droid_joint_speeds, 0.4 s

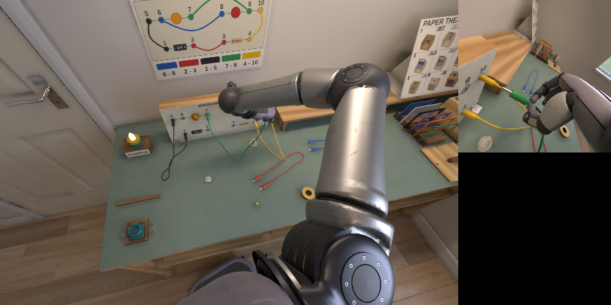R joints 116 50 40 97 70 97 -16, 484 -379 177, 20 -29 -93, -43 -88 18, 0, tips 13 29 91, 16 42 92, 6 38 53, -9 37 47. Torso joints 825. Base. Head -28 56. Camera 113 -36 686, 49 -26 -83, -47 -88 0

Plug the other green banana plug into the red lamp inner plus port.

[-0.28, -0.18, 0.02, -0.38, 0.01, -0.23, -0.06, 1.00, 0.000, -0.002, 0.000, 0.002, -0.001, 0.000, 0.000, -0.003, 0.005, 0.000, -0.003, 0.005, 0.000, 0.000, 0.000, 0.000, 0.00, 0.00]
